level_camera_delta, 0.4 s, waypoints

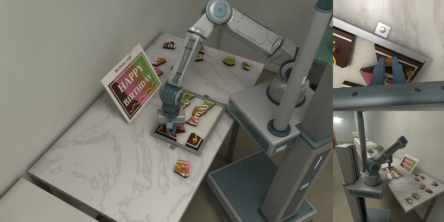R 14 1089 896, 0 100 1, -100 0 0, 12. Base. Camera 1124, 0 73 68, 100 0 0

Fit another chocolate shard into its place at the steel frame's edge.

R499501500500500500507 B500500500
